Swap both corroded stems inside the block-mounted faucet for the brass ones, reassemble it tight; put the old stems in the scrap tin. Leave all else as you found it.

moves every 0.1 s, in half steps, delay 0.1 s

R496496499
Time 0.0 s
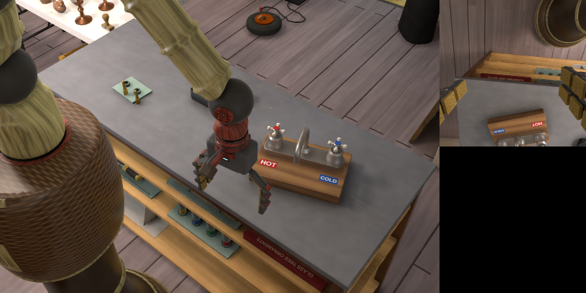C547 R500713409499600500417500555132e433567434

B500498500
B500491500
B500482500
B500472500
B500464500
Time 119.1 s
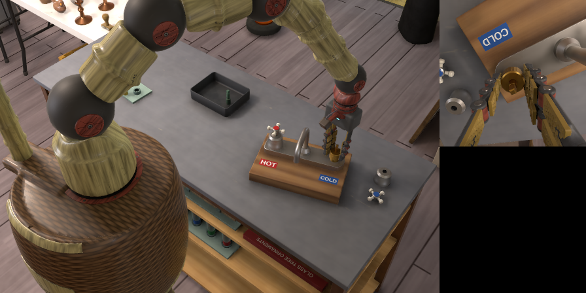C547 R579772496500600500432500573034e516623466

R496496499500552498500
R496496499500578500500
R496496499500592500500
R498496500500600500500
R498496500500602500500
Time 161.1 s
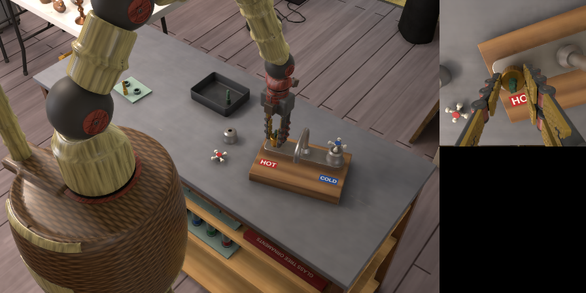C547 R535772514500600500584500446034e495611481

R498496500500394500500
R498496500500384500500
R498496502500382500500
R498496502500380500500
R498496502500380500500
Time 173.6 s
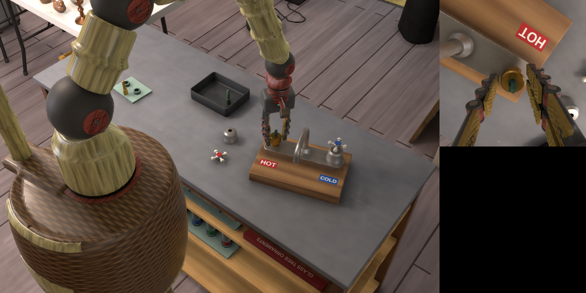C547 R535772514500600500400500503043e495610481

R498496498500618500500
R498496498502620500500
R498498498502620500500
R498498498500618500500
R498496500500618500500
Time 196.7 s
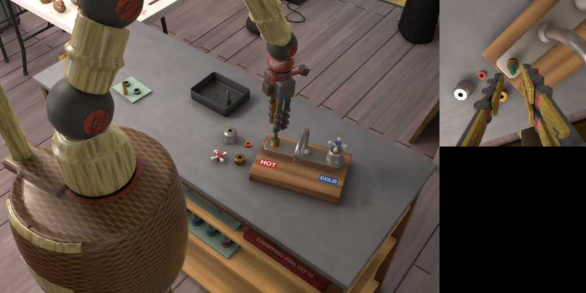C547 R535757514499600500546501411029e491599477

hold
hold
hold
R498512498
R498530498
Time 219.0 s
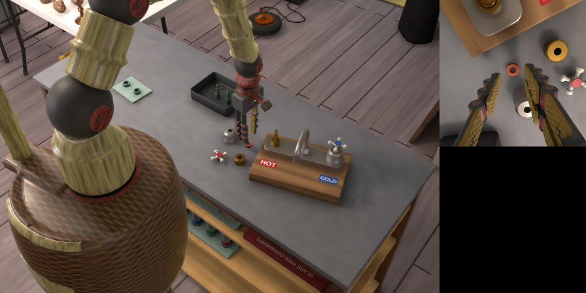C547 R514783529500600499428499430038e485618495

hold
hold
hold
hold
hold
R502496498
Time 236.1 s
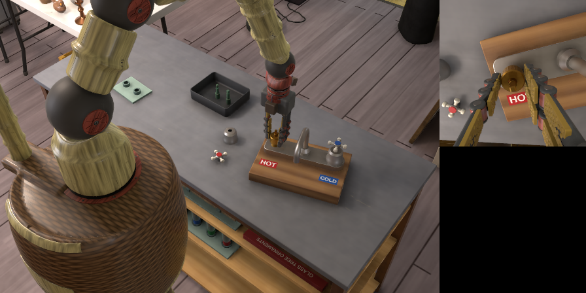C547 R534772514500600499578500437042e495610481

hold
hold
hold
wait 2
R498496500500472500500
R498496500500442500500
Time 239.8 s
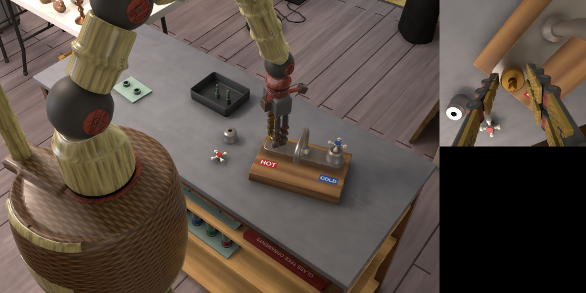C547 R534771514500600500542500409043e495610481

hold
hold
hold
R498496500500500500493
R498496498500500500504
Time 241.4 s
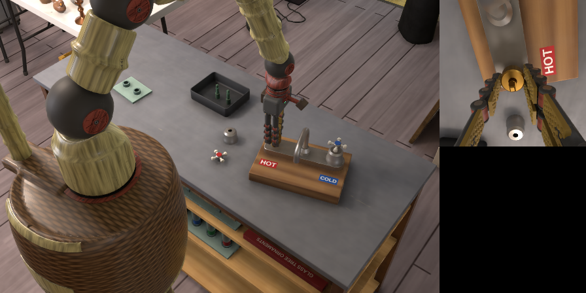C547 R535771515500600500431500428034e495610481

R497498495500618500500
R497498495502620500500
R495498495502620500500
R495498495502618500500
R495498495500618502500
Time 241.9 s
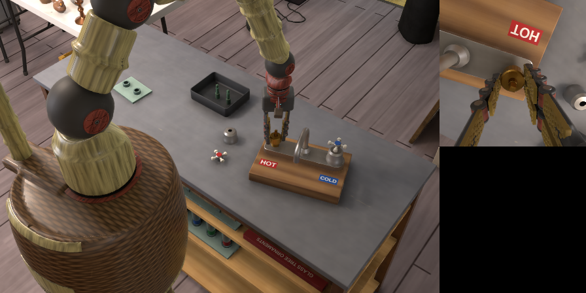C547 R535772515500600500403500523034e495610481

R495498495500620502500
R493498495500620502500
R493498495502618502500
R493498495502618502500
R492498497502618502500
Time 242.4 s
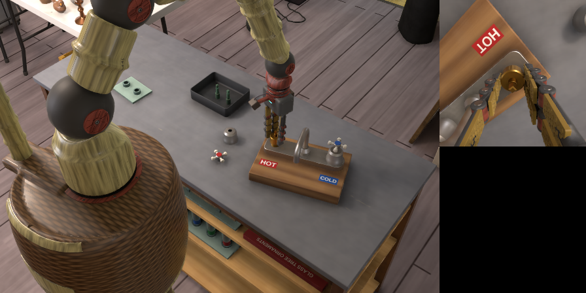C547 R535772514501600500471500596034e495610481

R492496497502620502500
R492496497502620500500
R492496497502620500500
R492496499502618500500
R492496499504618501500
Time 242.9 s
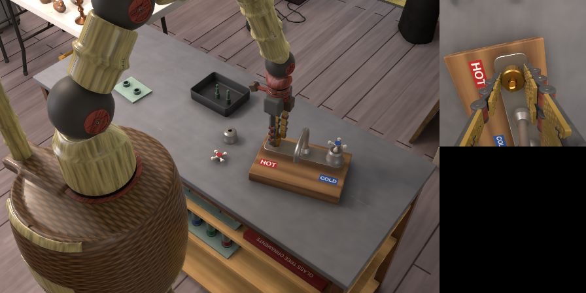C547 R535772514500600499568501573034e495610481

R494496499504618501500
R494496499502620500500
R494496499500620498500
R494496499500616498510
R496496499500600500508
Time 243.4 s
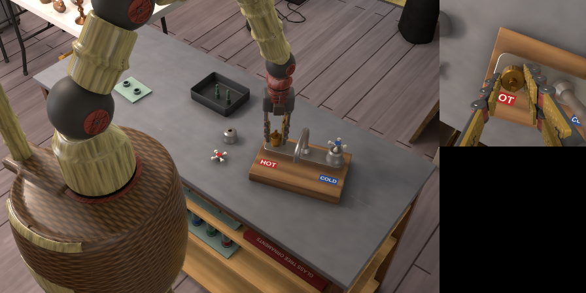C547 R535772514500600500598500478034e495610481

R496496499500578500500
R496496499500546498500
hold
hold
hold
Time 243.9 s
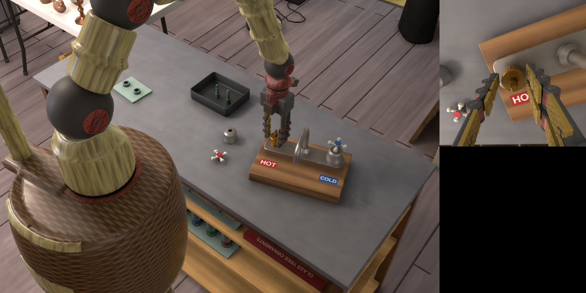C547 R534772514500600500577500436042e495610481

hold
hold
hold
R498498500500472500500
R498498500500442500500
R498496498500412500500
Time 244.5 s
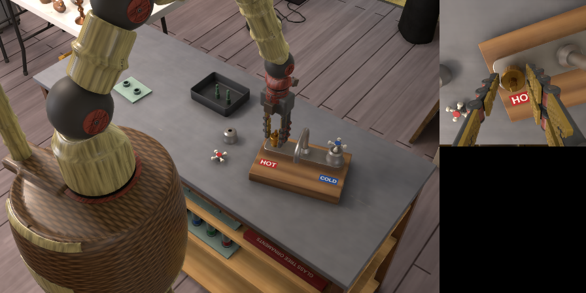C547 R535772514500600500584500446042e495610481

R498496498500394500500
R498496498500384500500
R498496500500382500500
R498496500500380500500
R498496500500380500500
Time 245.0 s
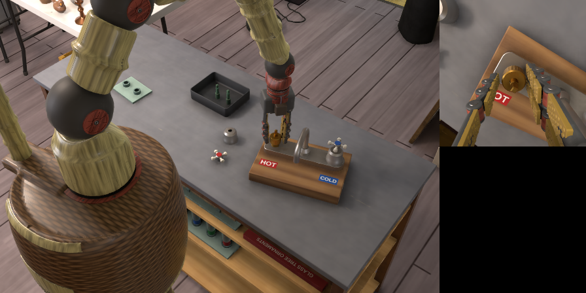C547 R535772514500600500593500537042e495610481

R498498498500380500500
R498496498500382498500
R498496498500382498500
R498496500500382500500
R498498500500382500500
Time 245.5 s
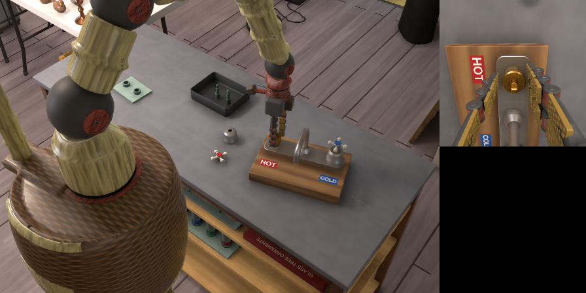C547 R535772514500600500515500599042e495610481

R498498500500382500500
R498496498500380498500
R498496498500380498500
R496496497498382500500
R498496500498382500500
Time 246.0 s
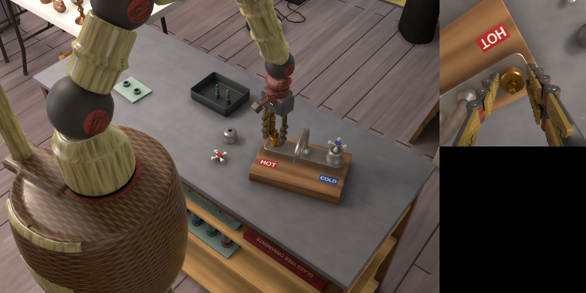C547 R535772514500600500422500562042e495610481

R498496500500382500500
R498498500500380500500
R498498498500380498500
R498496498500382498500
R498496498500382500500
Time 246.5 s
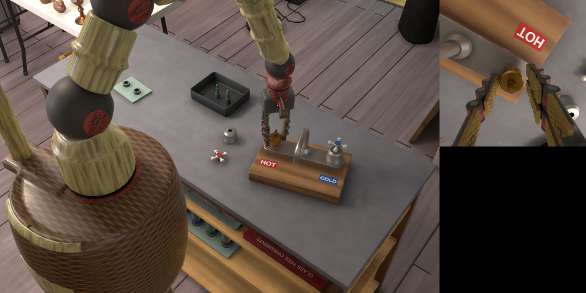C547 R535772514500600500407500464042e495610481

R498496500500382500500
R498498500500382500500
R498496500500382498500
R498496498500380498500
R496496497500384500487
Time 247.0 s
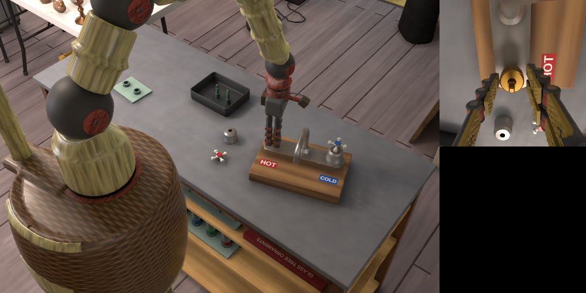C547 R535772514500600500483500401042e495610481

R496498497500400500500
R498496500500422500500
R498496500500454500500
hold
hold
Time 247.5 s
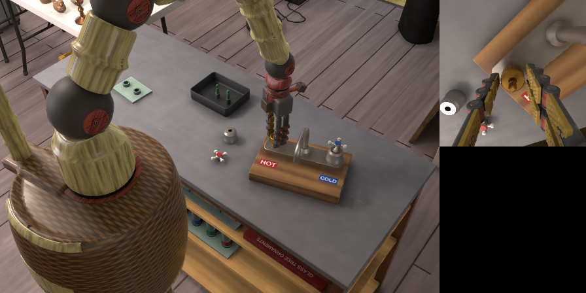C547 R535772514500600500549500413036e495610481

hold
hold
R498498498500500498493
R498498498500500498504
hold
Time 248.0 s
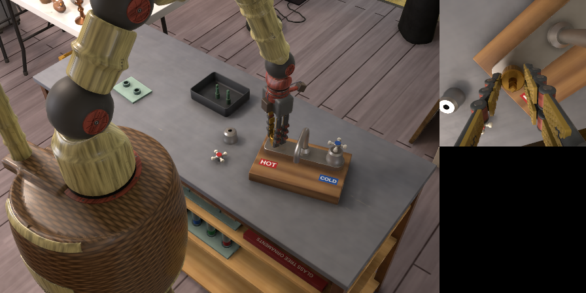C547 R535772514500600500549500413034e495610481

R498498500500500500500
hold
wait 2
R498498500500528500500
R498498500500558500500
R498498498500588500500
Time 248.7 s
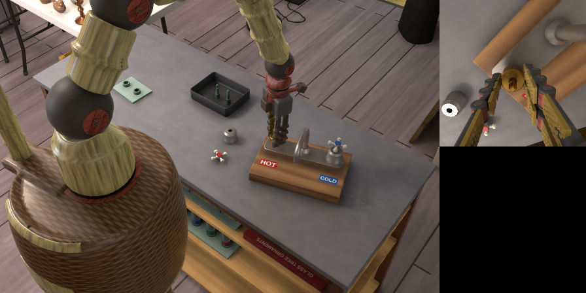C547 R535772514500600500532500405034e495610481

R498498498500606500500
R498498498500616500500
R498498498500620500500
R499498496500620500500
R499498496502618500500
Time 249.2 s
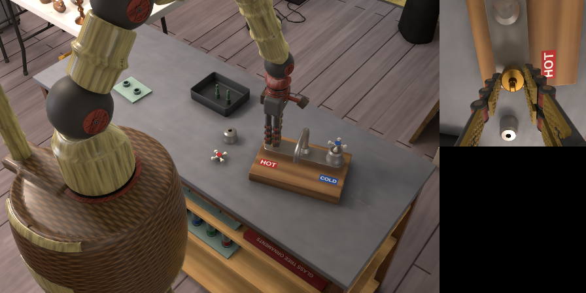C547 R535772515500600500447500415034e495610481

R497498495502618500500
R497498495502620500500
R497498493500620500500
R495498493500618500500
R495498493500618500500
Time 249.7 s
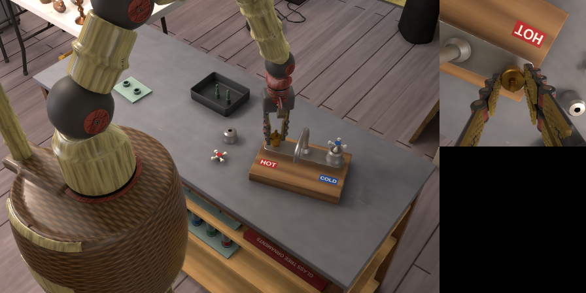C547 R535772515500600500401500513034e495610481

R495498493500620500500
R493498493500620500500
R493498495500618502500
R493498495502618502500
R493498495502620502500
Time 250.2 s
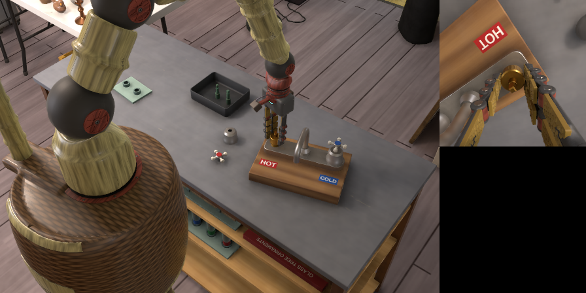C547 R535772514501600500452500588034e495610481

R492498497502620502500
R492498497502618502500
R492498497502618502500
R492498499502618502500
R492498499502620500500
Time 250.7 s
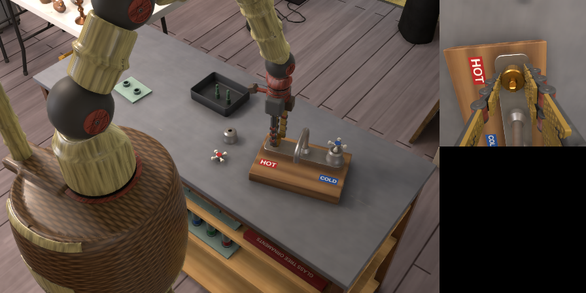C547 R535772514500600499560501580034e495611481

R492498499502620500500
R494498499502618500500
R494498499502618498500
R494498501502618498500
R494498501502616498510
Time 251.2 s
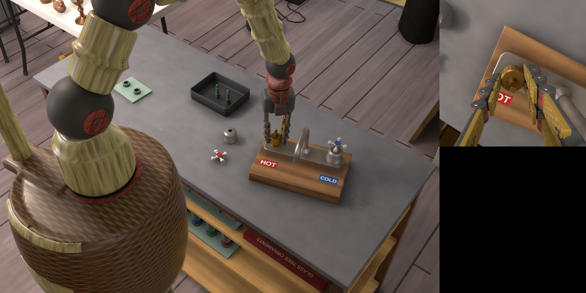C547 R535772514499600499600501499034e495611481

R496498501502602498508
R496498499500580498500
R496496499500546498500
hold
R498496500
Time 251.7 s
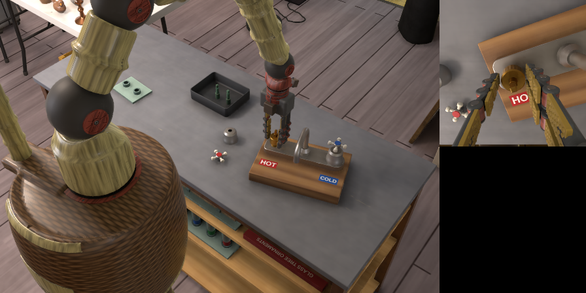C547 R534772514500600500577500436043e495610481

hold
hold
hold
hold
R498496500500472500500
R498496500500442500500
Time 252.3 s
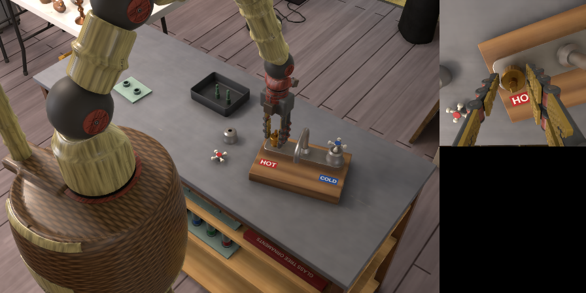C547 R534772514500600500578500437043e495611481

R498496500500412500500
R498496498500394500500
R498496498500384500500
R498496498500382500500
R498496500500380500500
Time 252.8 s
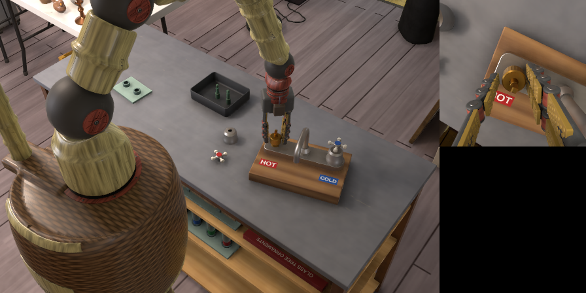C547 R534772514500600500596500527042e495610481

R498498500500380500500
R498498498500382500500
R498496498500382500500
R498496498500382498500
R498496500500380498500
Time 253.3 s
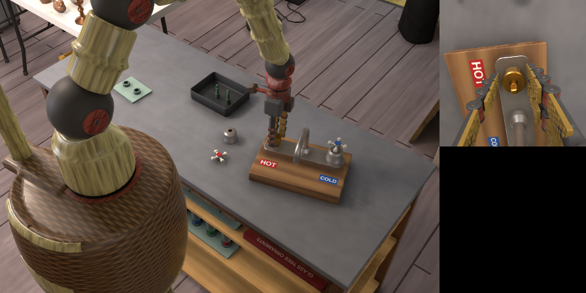C547 R535772514500600500525500597043e495610481

R498498498500380500500
R498496500500382500500
R498498498500382500500
R498496500500384498484
R498496498500400498500
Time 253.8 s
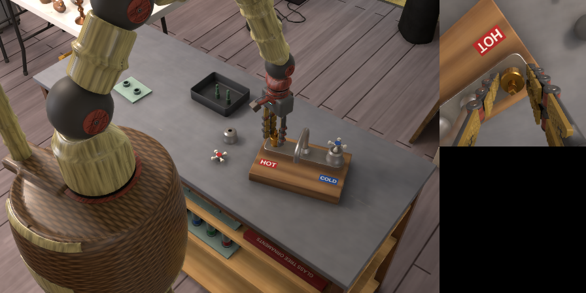C547 R535772514500600500429499571042e495611481

R498496498498422498500
R498498498498454500500
hold
hold
R496496499
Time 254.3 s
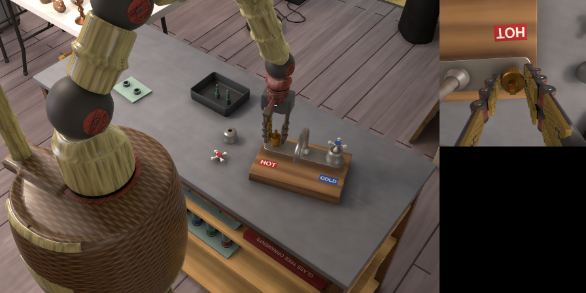C547 R535772514500600500408500540035e495611481

hold
hold
hold
R496496499502524500490
R496496499502550500500
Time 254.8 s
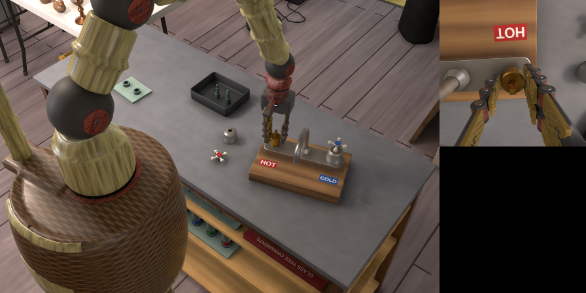C547 R535772514500600500411500545034e495611481

R496496499502576500500
R496496499502590500500
R496496499502598500500
R496496499502600500500
R496496497502602500500
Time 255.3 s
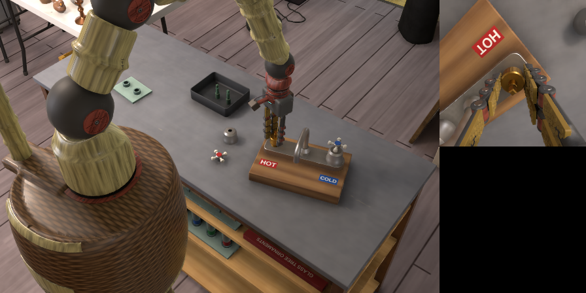C547 R535772514500600500467500594034e495611481

R496496497502602500500
R496496497502600500500
R496496497502600500500
R496496497502602500500
R496496497502598500500
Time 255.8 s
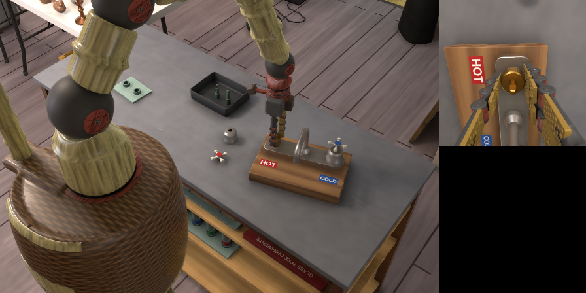C547 R535772514500600499544501590034e495611481

R497496495502586500500
R497496495502570498500
R497496495502556498500
R497496495502548498500
R497496495502544498500
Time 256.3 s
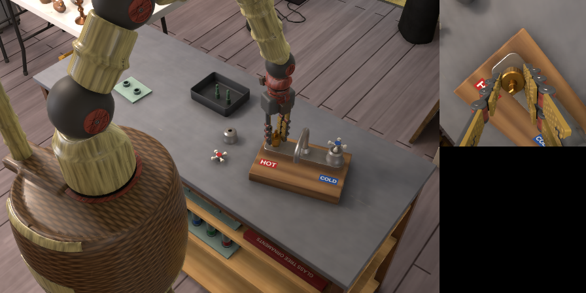C547 R535772515499600500591501541034e495611481

R497496495500542498500
R497496495500542498500
R495496495500544498500
R495496495500544498500
R495496495500542498500
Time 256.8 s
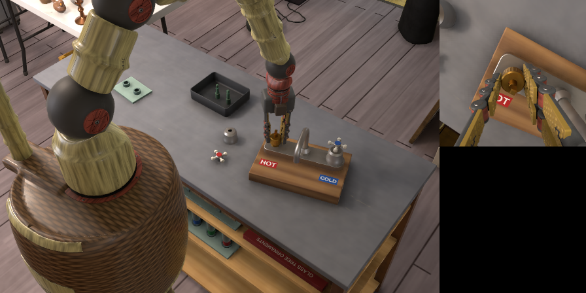C547 R535772515500600500600500505034e495611481

R495496495500534498500
R496496499500488500500
hold
hold
hold
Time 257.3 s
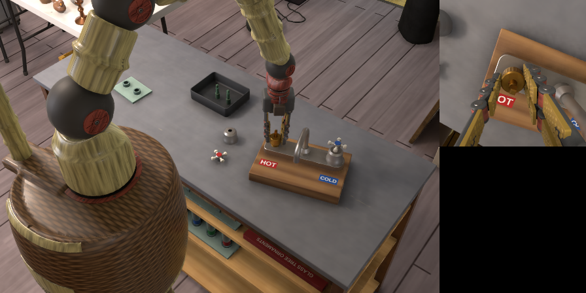C547 R535772515500600500600500502034e495611481

hold
R498496500500496500516
hold
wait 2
R498496498
hold
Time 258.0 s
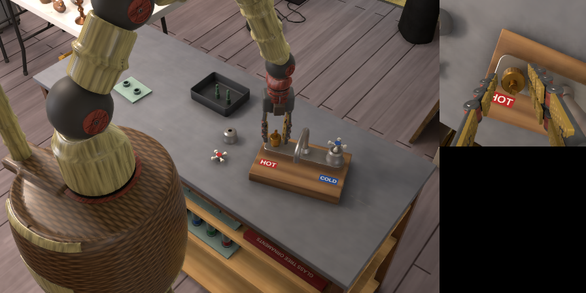C547 R535772515500600500600500503050e495611481

hold
R498496500
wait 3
R498476498
R498456498498500498500
R500434500
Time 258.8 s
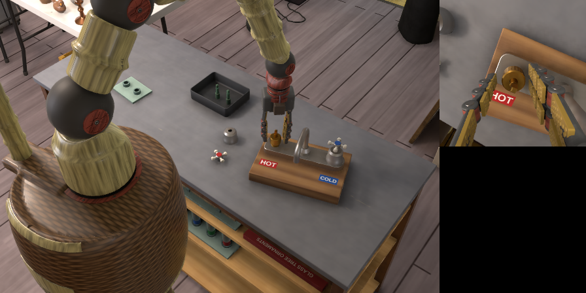C547 R535769515500600500600500504050e494608480

R492430501500498500514
R474434512500486500500
R450452527500470502500
R421486545498448502500
R401516556498430500500
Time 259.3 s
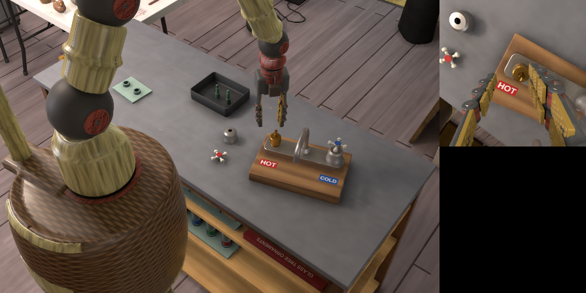C547 R526756520500600500597500523055e486598481

R392542561500418500500
R398552560500414500500
R410566549500420502500
R423570541502432502500
R450564525502452502500
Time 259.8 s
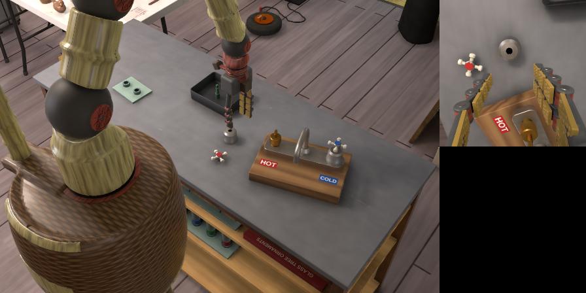C547 R502771534500600499560501580064e475607495

R474548512502472500500
R492526503502488500500
hold
hold
hold
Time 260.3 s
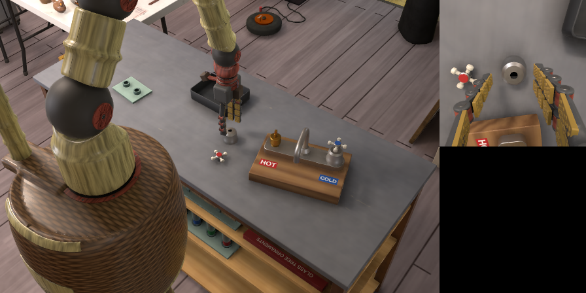C547 R499777536500600499549501587064e474612499

hold
hold
R502498498
R505498497
hold
hold
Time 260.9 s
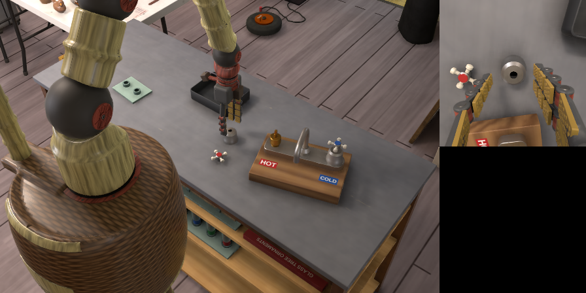C547 R499778536500600499549501587064e475613499

hold
R501512496502500500500
R502528498
R501542496
R502542498
R499534496
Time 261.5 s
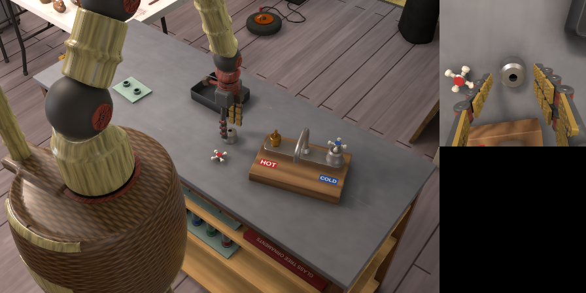C547 R500784536500600500549500587064e477619501

R500520498500500500480
R500508498
R500502498
hold
R500498498
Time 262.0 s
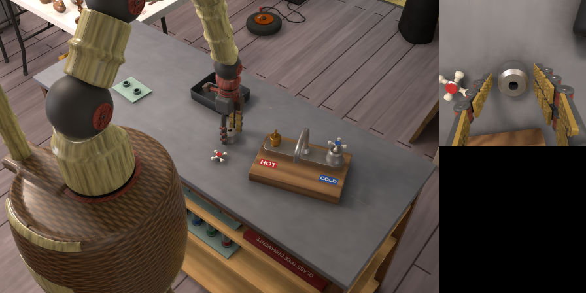C547 R499789536500600500549500587062e477622502

hold
hold
hold
hold
R500496498502500500495
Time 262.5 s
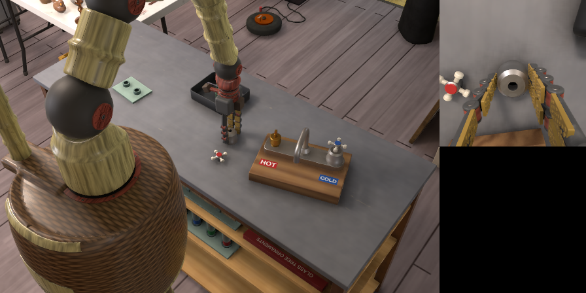C547 R499789536500600500549500587048e477622502

hold
R501496496500500500500
hold
hold
R503476496500492500500
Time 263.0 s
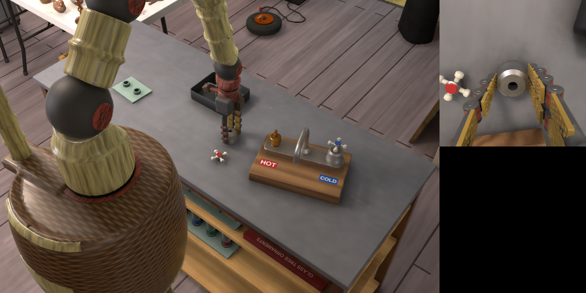C547 R500789536500600500549500587048e477622502

R507450493500482500500
R524418485502464500500
R540400474500444500500
R560394462500428500500
R576400453498418500500
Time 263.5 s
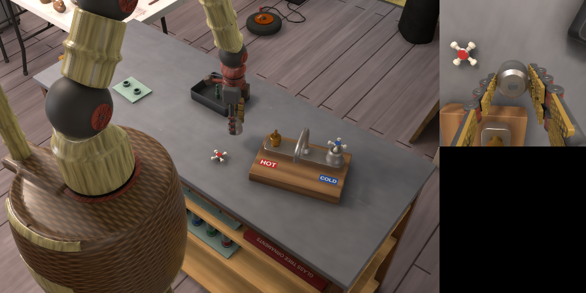C547 R507770532500600501514499599048e478606493

R587410446498412500500
R595420445498412500500
R598440442498420500500
R593462443498432500500
R571492456498454498500
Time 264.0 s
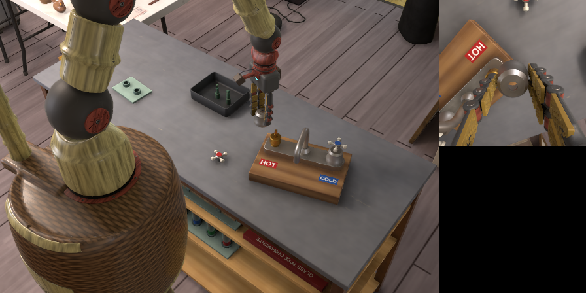C547 R530753518499600501446499584048e487596478

R540516474498474498500
R516520488498488498500
hold
hold
hold
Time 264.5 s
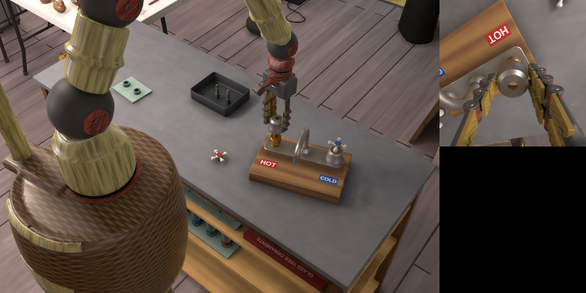C547 R535756514500600500436500577048e490598477

hold
hold
hold
R496496501
hold
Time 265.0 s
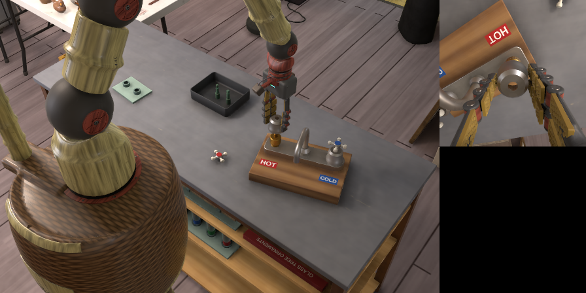C547 R535756514500600500436500577048e490598477

hold
hold
R498516498
R499534496
R499552496
